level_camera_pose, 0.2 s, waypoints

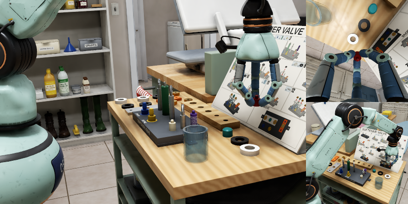R 219 216 764, 1 100 0, 95 -1 30, 12, tips 0 -13 146, 13 7 146, -12 7 146. Base. Camera 340, -1 26 96, 100 5 0
R555554441501600500595499530012t500500500i500500500m500500500 B500500500

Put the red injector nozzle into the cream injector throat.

R543553447500600500595500532000t500514493i482491489m518489488 B499500500
